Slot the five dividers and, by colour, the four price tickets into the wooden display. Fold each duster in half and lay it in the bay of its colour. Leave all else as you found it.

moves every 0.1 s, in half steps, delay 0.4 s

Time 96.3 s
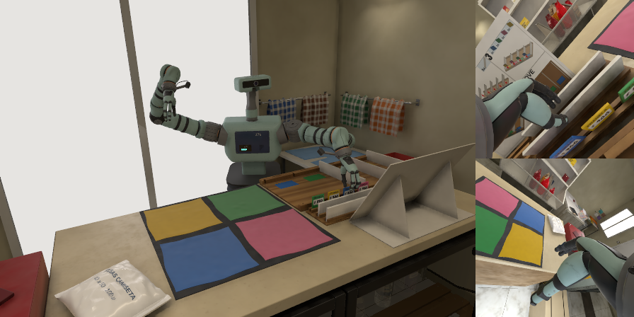C518 R428557599500600500492500400080t513490603i518589604m503590605e397566663 L606623539500600501458499591023t512479605i518443605m503443605e627600625

L500502504
L500510502
L500516502
L500522502
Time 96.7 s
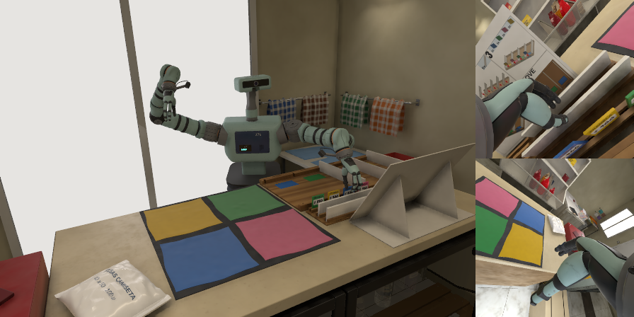C518 R428557599500600500492500400080t513490603i518589604m503590605e397566663 L607623538500600500456500590023t512479605i518443605m503443605e625601624

L500524502
L500522504
L500518504
L500512502
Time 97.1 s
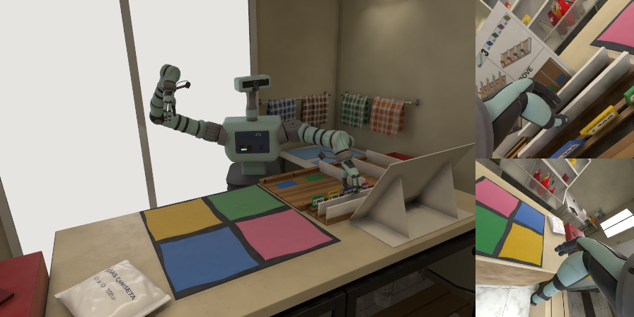C518 R428557599500600500492500400080t513490603i518589604m503590605e397566663 L606626538500600500456500590023t512479605i518443605m503443605e626602625

L500506502
hold
hold
hold
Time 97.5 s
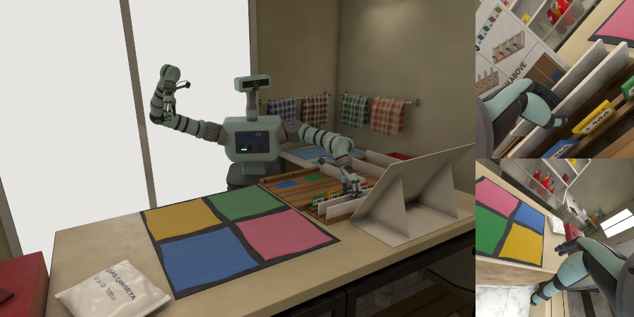C518 R428557599500600500492500400080t513490603i518589604m503590605e397566663 L607632538500600500456500590023t512479605i518443605m503443605e626604625

hold
hold
L498496502
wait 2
L500496502
hold
Lt500494500i499503500m501502501
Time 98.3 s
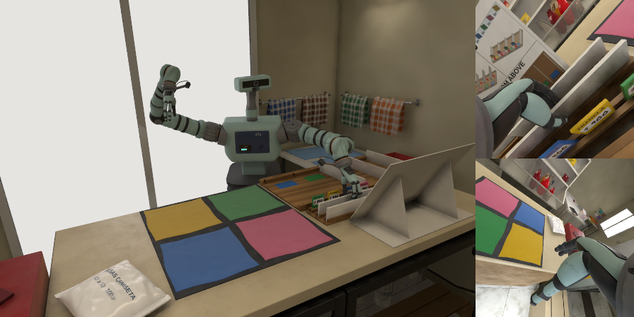C518 R428557599500600500492500400080t513490603i518589604m503590605e397566663 L606632538500600500456500590023t512479605i518443605m503443605e626605625

Lt500492500i499506500m501504501
L502498502m500505500
Lt500493500i500506500m500506500
Lt500494500i500506500m500506500
Lt500493500i500506500m500506500
Lt500497499m500506499
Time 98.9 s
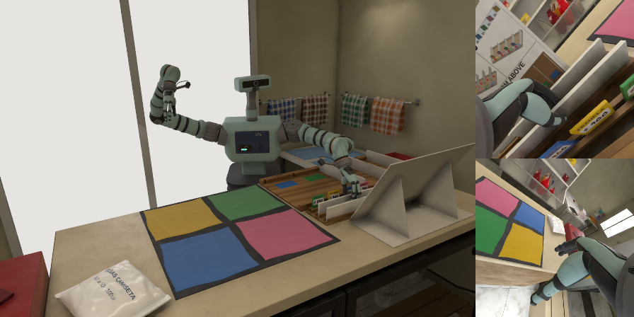C518 R428557599500600500492500400080t513490603i518589604m503590605e397566663 L606632537500600500456500590017t512475605i518446606m504445606e626605625

Lt500495498i500503499m500502499
Lt501490496i500505497m500502498
L502496504t501488496
L500488504i500506498
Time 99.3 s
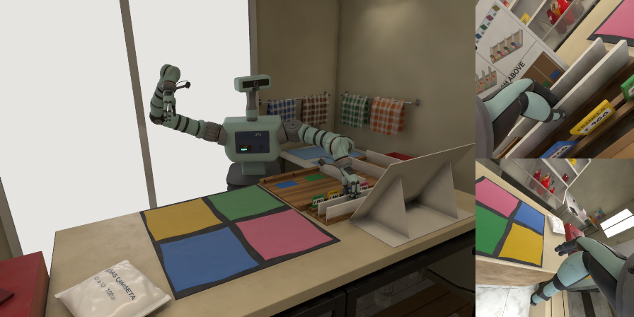C518 R428557599500600500492500400080t513490603i518589604m503590605e397566663 L606632537500600500456500590005t512469606i518451606m503451606e626605625

L500480504t501491497
L500472502m500503499
L500466502
L500460504
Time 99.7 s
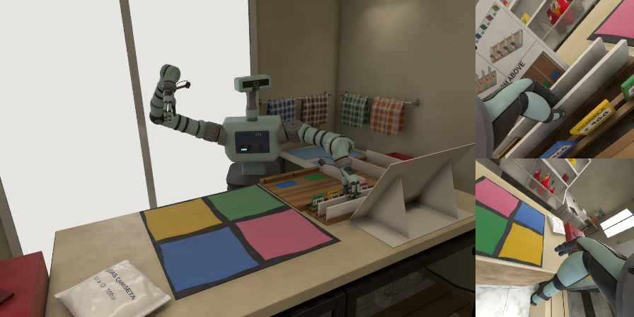C518 R428557599500600500492500400080t513490603i518589604m503590605e397566663 L607632537500600500456500590004t512468605i518452605m503451605e626605625

L500458506498502500500
L498456508
L498456510500502500500
L498462510
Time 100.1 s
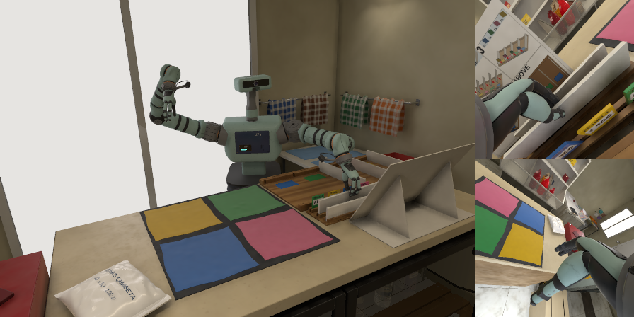C518 R428557599500600500492500400080t513490603i518589604m503590605e397566663 L606627537500600500456500590004t513468605i518452606m503451606e626603625

L496466510
L496472510
L496478510500502500500
L498486506
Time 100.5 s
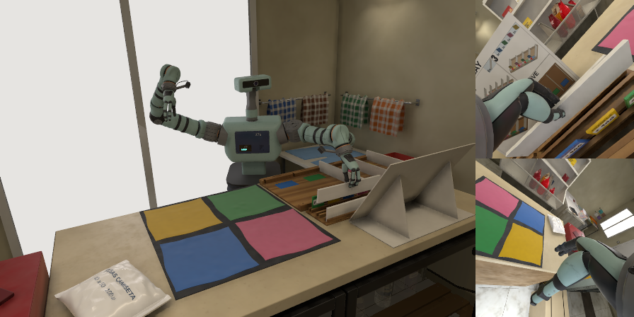C518 R428557599500600500492500400080t513490603i518589604m503590605e397566663 L606619538500600499458501591004t513468605i518452606m503451606e626599625

hold
hold
hold
L495496514500504500500
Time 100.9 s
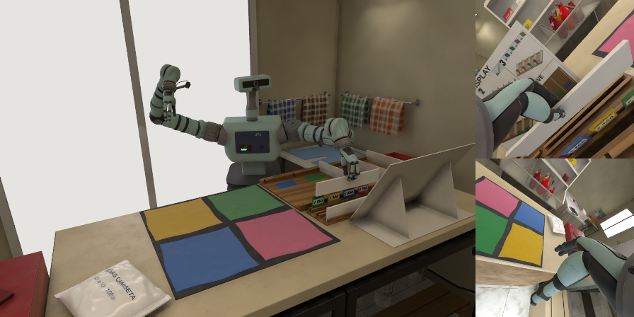C518 R428557599500600500492500400080t513490603i518589604m503590605e397566663 L605613540500600499458501591004t513468605i518452606m503451606e626596625

L493496524500510500500
L491496526500512500500
L491494526500512500500
L491496526500514500500
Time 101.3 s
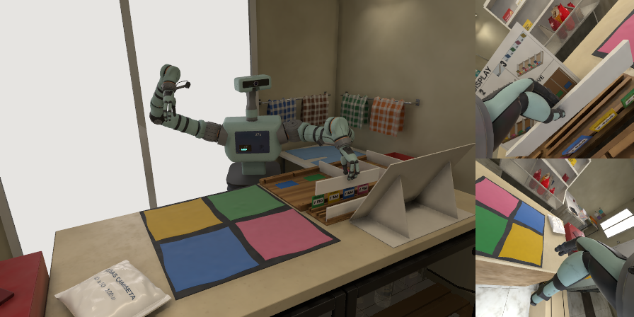C518 R428557599500600500492500400080t513490603i518589604m503590605e397566663 L605613540500600500459500591004t513468605i518452606m503451606e626596625

L489496526500514500500
L487496527502516502500
L487496531502518502500
L486496533500518500500
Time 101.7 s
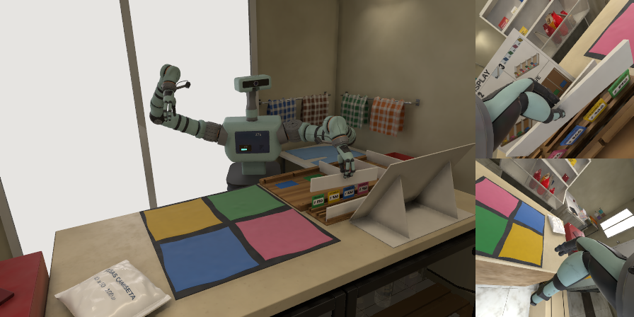C518 R428557599500600500492500400080t513490603i518589604m503590605e397566663 L603612545500600499467501595004t513468605i518452606m503451606e629596628

L486494533500518500500
L486494535502520500500
L484496537502522500500
L482496537500524500500
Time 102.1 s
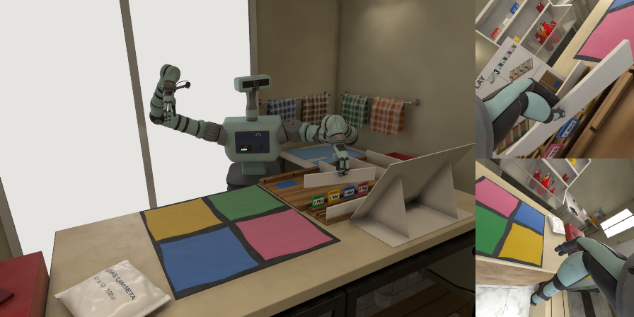C518 R428557599500600500492500400080t513490603i518589604m503590605e397566663 L600613551500600500480500598004t513468605i518452606m503451606e633597632

L484496537500526500500
L484496539502526502500
L482496541502526502500e513508519
L484496539500528500500e511510517
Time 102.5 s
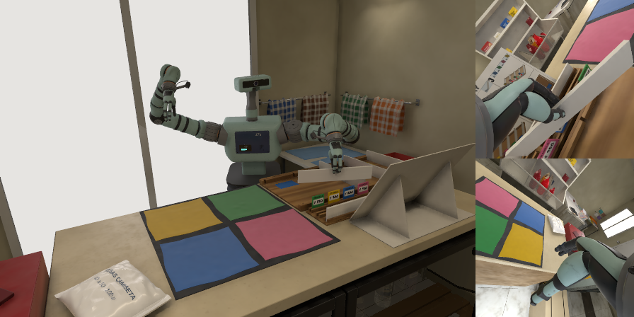C518 R428557599500600500492500400080t513490603i518589604m503590605e397566663 L596612559501600500496500600004t513468605i518452606m503451606e637596636

L484496537500530500500
L484498537502530500500
L484498537502530500500
L484498537502532502500
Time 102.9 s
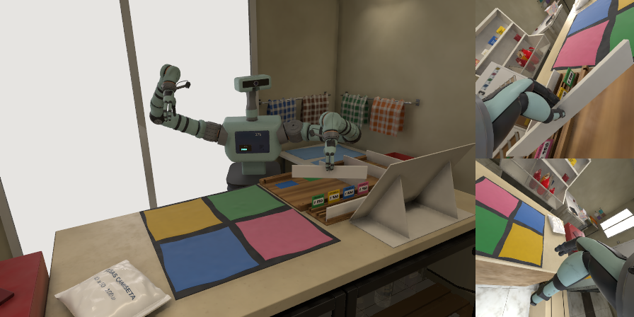C518 R428557599500600500492500400080t513490603i518589604m503590605e397566663 L592612567500600499516501599004t513468605i518452606m503451606e641597641

L484498537500534502500
L486498535500534500500
L486498535502534500500
L486500533502534500500
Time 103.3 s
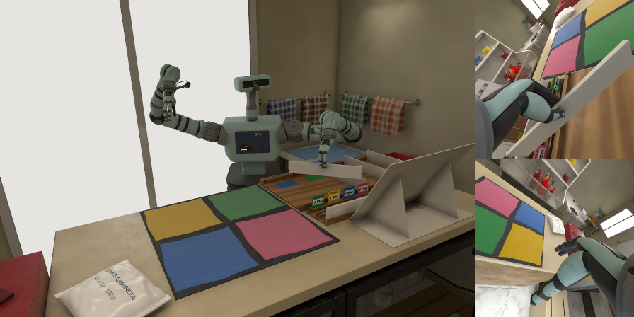C518 R428557599500600500492500400080t513490603i518589604m503590605e397566663 L589612575500600500539500592004t513468605i518452606m503451606e643598646

L487504529500532500500
L487504527500530500500
L489504526502528500500e498520496
L493504522502524500500
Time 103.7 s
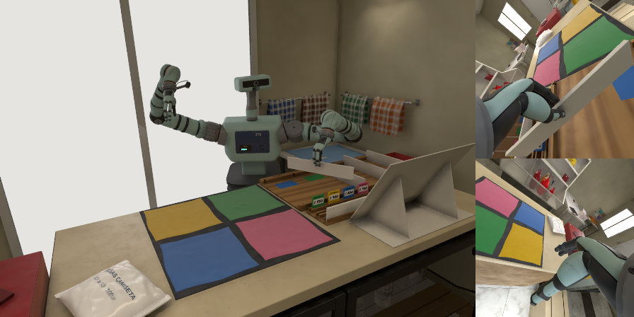C518 R428557599500600500492500400080t513490603i518589604m503590605e397566663 L585613583500600500561500579004t513468605i518452606m503451606e645599649

L493504518500520500500
L495504514500518500500
L498504510500514502500
L498504508500512502500
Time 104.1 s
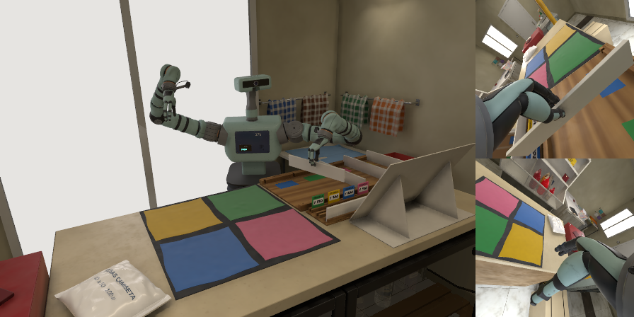C518 R428557599500600500492500400080t513490603i518589604m503590605e397566663 L583614588500600500577500563004t513468605i518452606m503451606e645602650

L498506506500510500500
L500510504500508500500
L500514502500506502500m501504498
L500520502500504504500
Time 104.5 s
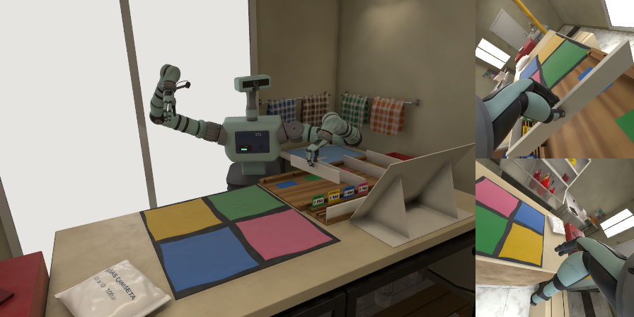C518 R428557599500600500492500400080t513490603i518589604m503590605e398566663 L582616590499600500585501553004t513468605i518452606m503451606e645605650

L500524502498504504500
L500526502498504504500
L502524504498504504500
L502512504
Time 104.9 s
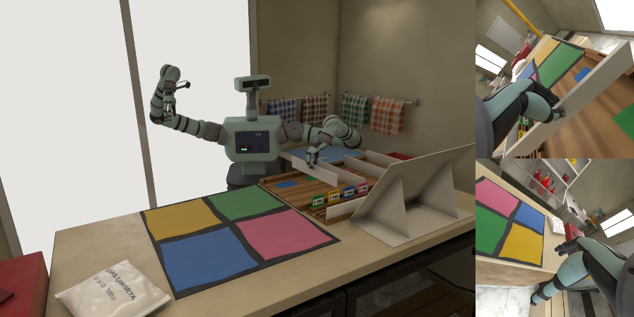C518 R428557599500600500492500400080t513490603i518589604m503590605e398566663 L582619590498600500588502548004t513468605i518452606m503451605e645607650

hold
hold
hold
Le504484502
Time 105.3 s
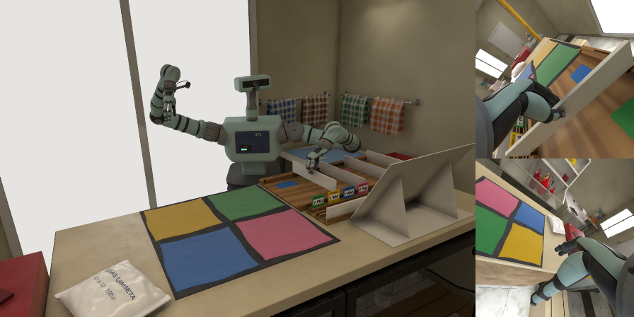C518 R428557599500600500492500400080t513490603i518589604m503590605e397566663 L582625590495600498589505545004t513468605i518452606m504451605e645613652

Le510462508
L500496502e510454510
Le504470504
Lt502491498m500503499
hold
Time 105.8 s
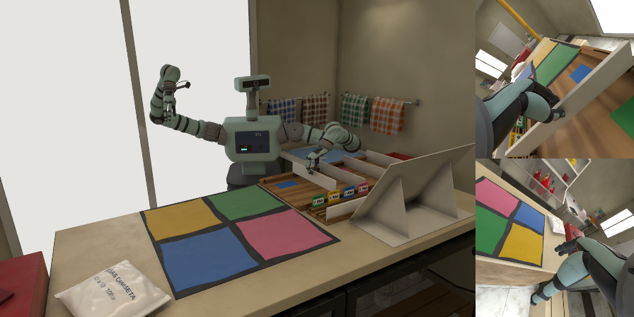C518 R428557599500600500492500400080t513490603i518589604m503590605e398566663 L582625590495600498589505545004t513468605i518452606m504451605e646612652

hold
hold
L500498504
hold
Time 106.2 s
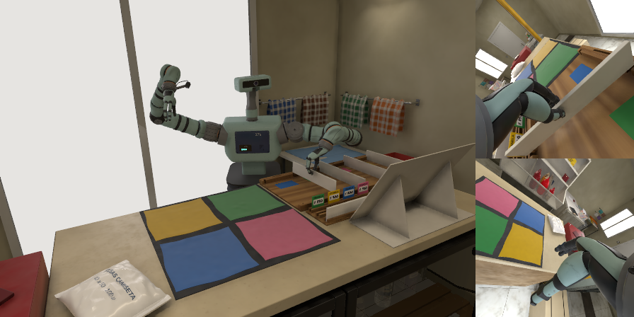C518 R428557599500600500492500400080t513490603i518589604m503590605e398566663 L582625590496600498589505545004t513468605i518452606m504451605e647605654

L500498502500500498500
L500498502
hold
L500500504500500498500
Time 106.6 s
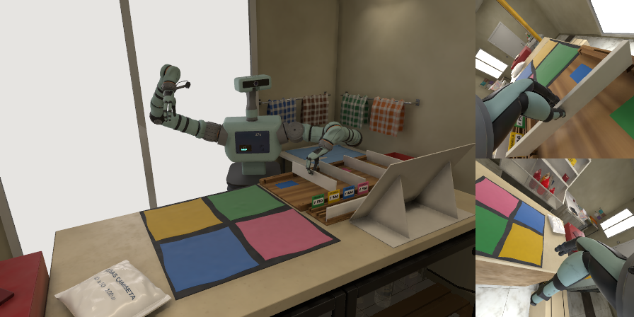C518 R428557599500600500492500400080t513490603i518589604m503590605e398566663 L582626590495600498589505545004t513468605i518452606m504451606e647605654

L500500504
L498500504500500498500
hold
L500498502
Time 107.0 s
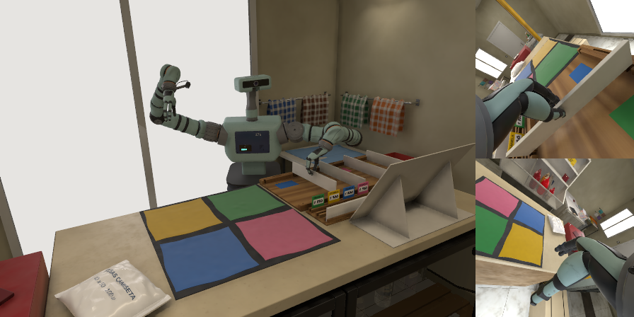C518 R428557599500600500492500400080t513490603i518589604m503590605e398566663 L582626590496600498589504545004t513468605i518452606m504451606e647605654

L500498502
L500498502500500498500
hold
hold
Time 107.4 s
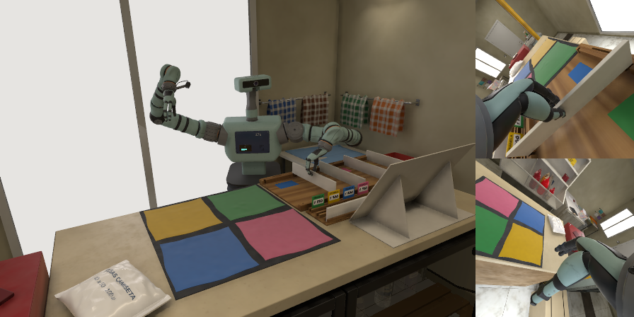C518 R428557599500600500492500400080t513490603i518589604m503590605e398566663 L581626591498600499589503545004t513468605i518452606m504451606e647605654

L500496504
L500498504500498500500
hold
hold
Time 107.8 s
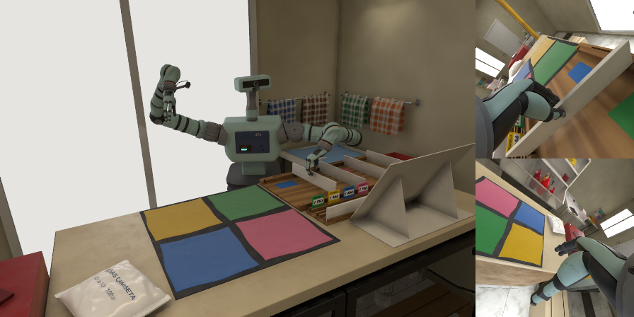C518 R428557599500600500492500400080t513490603i518589604m503590605e398566663 L582627590499600499589502545004t513468605i518452606m504451606e647605654

L500498502
L500500502
hold
L500500504
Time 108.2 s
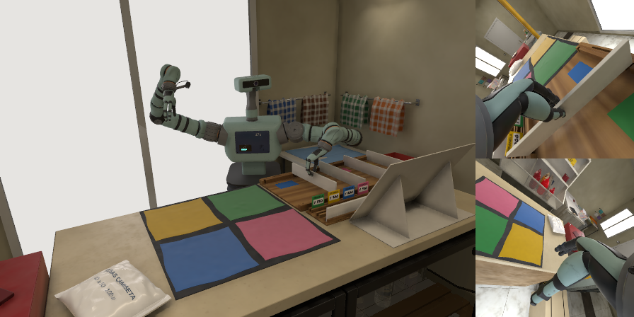C518 R428557599500600500492500400080t513490603i518589604m503590605e398566663 L582627591499600499589502546004t513468605i518452606m504451606e647605654

hold
hold
hold
L500500502
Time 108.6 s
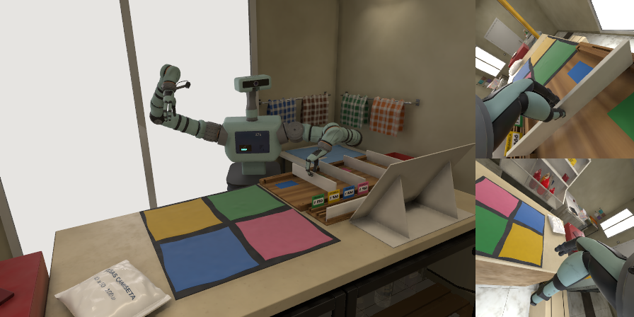C518 R428557599500600500492500400080t513490603i518589604m503590605e398566663 L582627591499600499589502546004t513468605i518452606m504451606e647605654

L500502502
L500504502
L500506502
L500508502
L500508504
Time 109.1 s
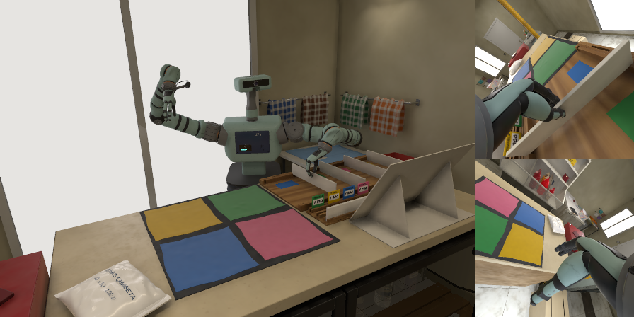C518 R428557599500600500492500400080t513490603i518589604m503590605e398566663 L582628591499600499589502546004t513468605i518452606m504451606e647606654

L500506504
L500506502
L500504502
L500502502
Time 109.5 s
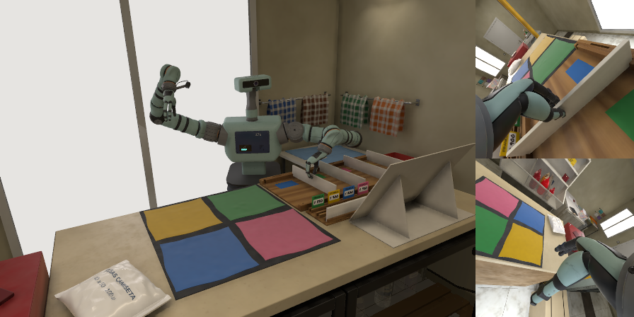C518 R428557599500600500492500400080t513490603i518589604m503590605e398566663 L582630591499600499589502546004t513468605i518452606m504451606e647607654

hold
hold
hold
Lt501495499i499503499m500502500
